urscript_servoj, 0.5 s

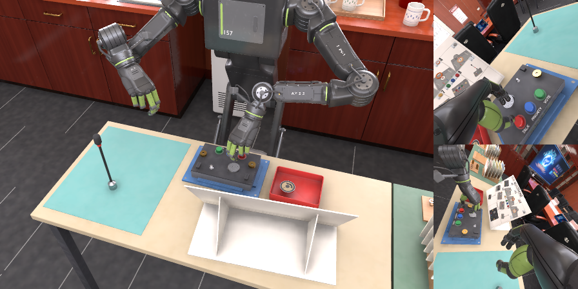R joints 53 32 -22 100 72 -100 -18, 498 -177 1084, 0 0 -100, 50 87 0, 31, tips 15 24 124, 24 70 125, 6 70 125, -10 40 66, -21 40 59. L joints 62 44 -89 123 29 -69 68, 417 90 888, 0 0 -100, -94 34 0, 29, tips 15 -25 125, 24 -69 125, 7 -69 125, -10 -41 66, -22 -39 60. Torso joints 471. Base. Camera 1280 328 1789, -68 -25 -69, -32 95 -2
servoj([0.9289, 0.5661, -0.3769, 1.7469, 1.2614, -1.7486, -0.3174]) # right
rq_move(172) # right
set_thumb([0.015, 0.024, 0.124]) # right
set_index([0.024, 0.070, 0.125]) # right
set_middle([0.006, 0.070, 0.125]) # right
set_ring([-0.010, 0.040, 0.066]) # right
set_little([-0.021, 0.040, 0.059]) # right
servoj([1.0777, 0.7609, -1.5514, 2.1500, 0.4998, -1.2115, 1.1898]) # left
rq_move(178) # left
set_thumb([0.015, -0.025, 0.125]) # left
set_index([0.024, -0.069, 0.125]) # left
set_middle([0.007, -0.069, 0.125]) # left
set_ring([-0.010, -0.041, 0.066]) # left
set_little([-0.022, -0.039, 0.060]) # left
set_torso([0.471])
set_base([0.000, 0.000, 0.0000])

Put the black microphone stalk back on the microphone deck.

set_thumb([0.016, 0.024, 0.124]) # right
set_index([0.024, 0.069, 0.125]) # right
set_middle([0.006, 0.069, 0.125]) # right
set_little([-0.022, 0.040, 0.059]) # right
servoj([1.0802, 0.7621, -1.5492, 2.1542, 0.5037, -1.2148, 1.1883]) # left
rq_move(175) # left
set_thumb([0.015, -0.024, 0.124]) # left
set_little([-0.021, -0.039, 0.060]) # left
